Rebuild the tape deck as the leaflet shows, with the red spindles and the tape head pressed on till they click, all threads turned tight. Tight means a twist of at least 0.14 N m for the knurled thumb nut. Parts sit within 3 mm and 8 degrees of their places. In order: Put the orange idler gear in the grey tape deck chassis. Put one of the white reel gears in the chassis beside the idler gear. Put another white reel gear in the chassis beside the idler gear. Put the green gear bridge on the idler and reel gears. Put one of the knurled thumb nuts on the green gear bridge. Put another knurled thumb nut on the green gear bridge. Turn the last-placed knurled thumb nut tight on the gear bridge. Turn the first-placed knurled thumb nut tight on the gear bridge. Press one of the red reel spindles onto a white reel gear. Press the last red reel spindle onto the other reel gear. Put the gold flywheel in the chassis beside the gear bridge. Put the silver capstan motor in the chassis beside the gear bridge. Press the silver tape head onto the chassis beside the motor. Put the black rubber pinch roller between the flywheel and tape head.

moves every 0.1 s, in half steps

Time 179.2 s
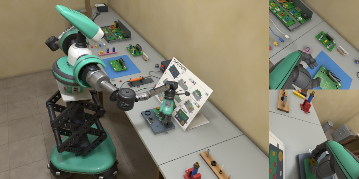C537 R559762524500600501468501405016t512530623i523561624m506562624r490541562l479540556e496704503 L447723731559560447478449417031t515476624i524430625m506430625r490460566l479461560e347722700

Rt504514496i499496499m500496499r500500499
Rt505516496
R500500498500500500500t505517495i499496499m500496499r500501499l500500499
Rt505518495i500496499m500496499
Rt505519494i500495498m500495498r499501499
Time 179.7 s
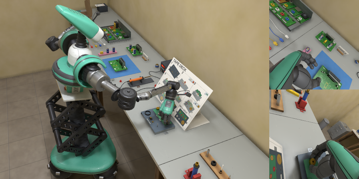C537 R558762524500600500464500407013t512532624i523560624m506560624r490542560l478540554e497704504 L447723731559560447478449417031t515476624i524430625m506430625r490460566l479461560e347722700

Rt505520494i499494498
Rt505521493i499493498m499494497r500500499l500501499
Rt504518494i499494498m499495498r500500499
R502498498t502508498i500498499m500498499
R504496498500498500500t500499500i500501500m501501500r500500501l500499501
R504496498502464500500t500499500i500501500m501502500r500500501l500499501e484486483
R504496498502418498500t500498500i500502500m500502500
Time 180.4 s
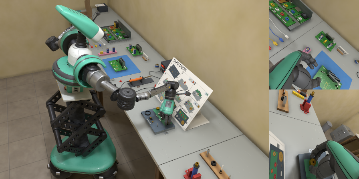C537 R559762524500600500480500402017t511529624i524561624m506562624r490542560l478540555e496703503 L447723731559560447478449417031t515476624i524430625m506430625r490460566l479461560e347722700

R500498500502390498500t501498500i500503500m500502500
R498502500500384500500t501498499i500503500m500503500
R500502502500382500500
R502502502502384500500
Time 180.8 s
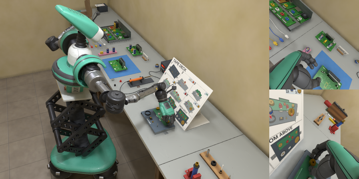C537 R559762524500600500558500419023t512527623i524564624m506565624r490542560l478540555e482699491 L447723731559560447478449417031t515476624i524430625m506430625r490460566l479461560e347722700

R500500502502420500500
R500500502500464498500
Rt499500501
Rt500500501
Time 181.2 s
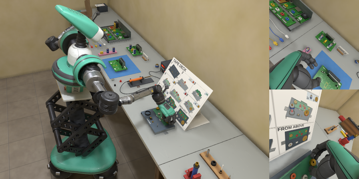C537 R559762524500600499577499436023t511526623i524564624m506565624r490542560l478540555e474697487 L447723731559560447478449417031t515476624i524430625m506430625r490460566l479461560e346722700

R500500500502500500500t503499501i500502501m500501501r500498506l501499505
Rt504504501i500499501m500498502
Ri500498501
Rt502505500i500496500m500496500
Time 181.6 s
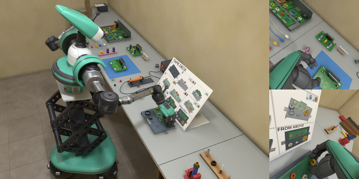C537 R559762524500600500577500436020t514528625i524564625m506564626r490540566l479539559e474697487 L447723731559560447478449417031t515476624i524430625m506430625r490460566l479461560e347722700

Rt501506500i500495500m500494500
Rt501501500i500495500m500494500
R502502498i500495500m500499500
Ri500495500m500501499
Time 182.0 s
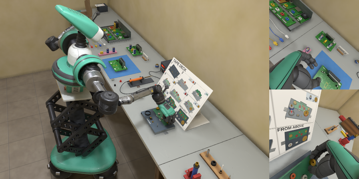C537 R559762524500600500577500436016t514528625i524559626m507561626r490540566l479539560e474697487 L447723731559560447478449417031t515476624i524430625m506430625r490460566l479461560e347722700

Rt501503499i500498500m500498499
Rt502515496i499495498m499492497r500500499l500500499
Rt504528490i498490495m499486494r500500497l501500497
Rt505538483i496484492m499482491
Rt505536484r500500497l501501497
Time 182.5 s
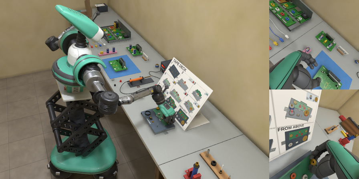C537 R559762524500600500577500436012t514531624i523556625m508560625r490540563l479539557e474697487 L447723731559560447478449417031t515476624i524430625m506430625r490460566l479461560e347722700

R502502498i497485494r500500497l501501497
R502502498500504500500
R502502496500538500500r500500497l500500498
R502502496500582500500i497486494r500500497l500500498
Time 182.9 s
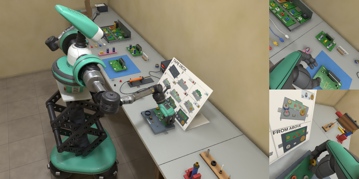C537 R559762524500600501565500424012t512530624i524555625m510560625r490540560l479540554e476697488 L447723731559560447478449417031t515476624i524430625m506430625r490460566l479461560e347722700

R501502494498610500500
R499502494496618502500t509536484i497488495m495481491r500501498l500501498e583520557
R497502494498620500500
R493500495498616500500t516535484i497492496m497480490r500501498
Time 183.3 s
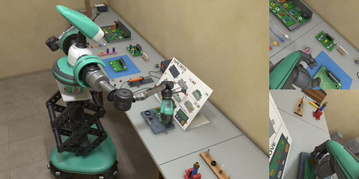C537 R559762524501600501490501401006t504534622i525552624m500557624r490541558l479541552e492702498 L447723731559560447478449417031t515476624i524430625m506430625r490460566l479461560e347723700

R495500492498582500500t519534485i496491495m504484492r500501499l500501499
R497498494498538502500t520532486i495488494
Rt520532486i495485493r499501499
hold
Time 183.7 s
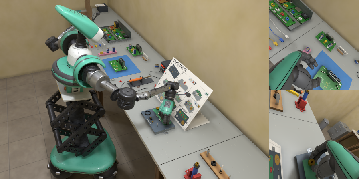C537 R557762523499600500465499406006t506534623i523557625m507554623r490541556l478542551e496703503 L447723731559560447478449417031t515476624i524430625m506430625r490460566l479461560e347722700

Rt518528489i497485494m498490495
Rt508512497i499494498m499496498
R508496495502502498500t500499500i501500500m501500500r501500500
R508492495i500501500m501501500
R506488497t501499500i500502500m501501500
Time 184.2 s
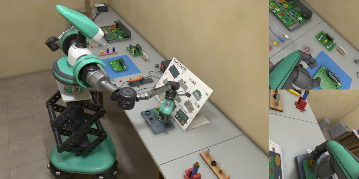C537 R558762523499600500464500407010t504531623i524557625m507556624r490542556l478542551e496703503 L447723731559560447478449417031t515476624i524430625m506430625r490460566l479461560e347722700

R506474499t502500500i500503500m500501499e500478500
R504458500t503498500i500505500m500504499r500500501l500500501e502462500
R501440506500498498500t507492500i500510500m500511499r500499504l500499501e502448500
R497434514500494496500t507493501m499511501l500498505e498446498
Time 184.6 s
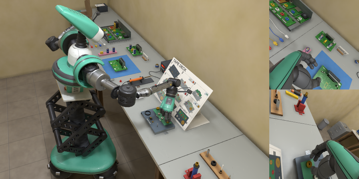C537 R559754523500600500465500406019t507528623i524563625m507561624r491541558l478541552e497696503 L447723731559560447478449417031t515476624i524430625m506430625r490460566l479461560e347722700

R495446537499488488500t507496501i500506500r499499507l500499503e496458498
R491474561500480482500i500503500m499503501e496480498
R487498577501472484500l501498503e502494502
R483502584501468488500t502500500r500500502l501498503
